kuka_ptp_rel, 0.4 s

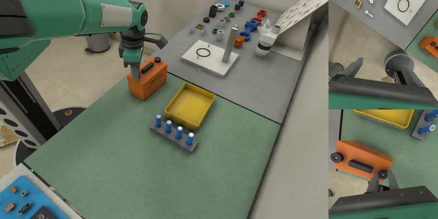R joints 116 12 -118 105 -69 64 75, 498 17 109, -1 -1 -100, 12 -99 0, 24. L joints 120 70 -94 110 108 -109 42, 479 404 304, 0 0 -100, 0 -100 0, 110. Torso joints 533. Camera 686 -494 582, -10 62 -78, 98 19 3

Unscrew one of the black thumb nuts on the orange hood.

R: PTP_REL {A1 -4.05, A2 1.83, A3 4.51, A4 0.09, A5 -4.11, A6 4.38, A7 -49.09}
R: GRIP(21.2)
L: PTP_REL {A1 -0.08, A2 0.09, A3 -0.04, A4 0.10, A5 -0.07, A6 0.10, A7 -0.01}
SET_torso({t1 1.1})
